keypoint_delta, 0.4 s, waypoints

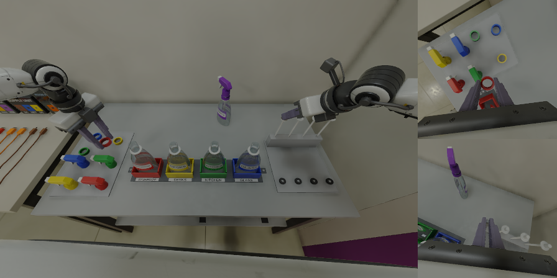R 284 382 406, -15 82 56, 97 0 26, 9. L -389 451 344, -1 100 1, 32 0 95, 38. Base. Head 3 52. Camera 1326, 0 79 62, 100 0 0

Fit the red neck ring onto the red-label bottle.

R500500500504501501496501499 L623411451475499496531499500 B500500500 E499500
